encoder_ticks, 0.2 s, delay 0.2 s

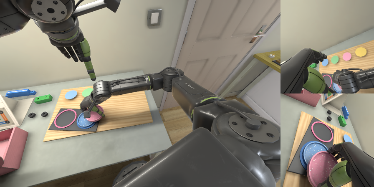R joints 67 23 -84 99 49 -59 35, 475 34 65, -1 0 -100, 70 71 -1, 95, tips 15 -10 124, 21 100 125, 4 100 125, -12 96 121, -27 94 107. L joints 113 12 -78 102 78 -102 88, 426 -38 377, 0 0 -100, -100 0 0, 96, tips 15 12 123, 21 -106 124, 4 -106 125, -13 -107 122, -28 -104 102. Torso joints 446. Base. Camera 91 -39 590, 55 -32 -77, -50 -87 0
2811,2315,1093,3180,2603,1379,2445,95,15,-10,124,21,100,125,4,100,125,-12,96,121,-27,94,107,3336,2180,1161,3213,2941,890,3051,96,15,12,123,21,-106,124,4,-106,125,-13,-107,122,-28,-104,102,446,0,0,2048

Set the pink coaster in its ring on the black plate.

2846,2077,1095,2851,2673,1434,2328,80,15,4,127,21,93,126,4,96,125,-12,95,122,-27,94,108,3336,2181,1162,3215,2941,890,3052,96,15,12,123,21,-106,124,4,-106,125,-13,-107,122,-28,-104,102,446,0,0,2048
